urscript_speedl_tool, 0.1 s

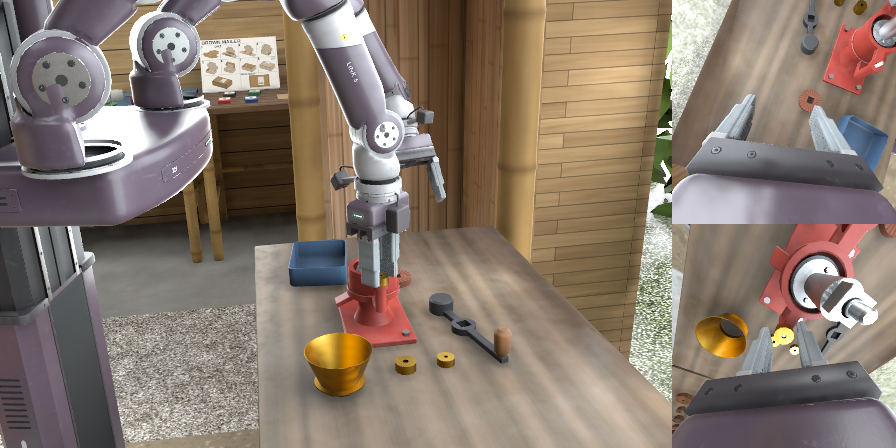R 48 429 937, 0 100 0, 65 0 76, 36. L 144 408 1233, 19 82 -54, -95 1 -31, 76. Base. Camera 552, -2 35 94, 100 5 0

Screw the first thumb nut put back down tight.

speedl(in_tool([-0.001, 0.000, -0.004, 0.03, -0.01, -2.05]), a=5) # right
rq_move(157) # right
speedl(in_tool([0.000, 0.000, 0.000, 0.00, 0.00, 0.00]), a=5) # left
rq_move(48) # left
set_base([0.000, 0.000, 0.00])
